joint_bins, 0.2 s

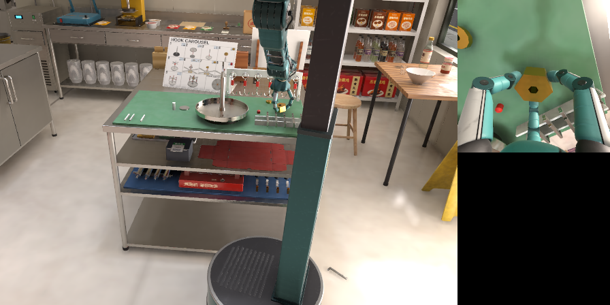R joints 89 40 43 26 -54 126, 116 -562 847, -10 -3 -100, -69 72 5, 50, tips 0 -33 152, 29 17 152, -29 17 152. Torso joints 748. Base. Camera -189 1199 1558, 27 -83 -49, -94 -33 4

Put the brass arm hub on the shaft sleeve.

125 138 111 121 129 100 61 128 128 128 128 128 128 128 128 128 128 128 128 128
